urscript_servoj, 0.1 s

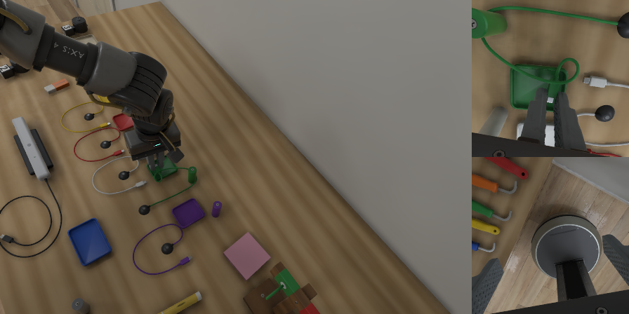R joints 149 -9 -131 96 -30 53 -157, 456 25 1055, 0 0 -100, 0 -100 0, 110. L joints 0 113 -38 91 -51 23 -136, 278 727 833, 0 -1 -100, -73 -68 0, 10. Torso joints 617. Camera 480 350 1487, -3 58 -82, 96 25 15
servoj([2.5953, -0.1653, -2.2829, 1.6671, -0.5232, 0.9208, -2.7439]) # right
rq_move(0) # right
servoj([-0.0030, 1.9746, -0.6645, 1.5810, -0.8979, 0.4042, -2.3819]) # left
rq_move(232) # left
set_torso([0.617])

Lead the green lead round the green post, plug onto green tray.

servoj([2.5956, -0.1632, -2.2827, 1.6694, -0.5228, 0.9198, -2.7440]) # right
servoj([-0.0415, 1.9387, -0.6151, 1.4982, -0.9327, 0.4168, -2.2899]) # left
rq_move(254) # left
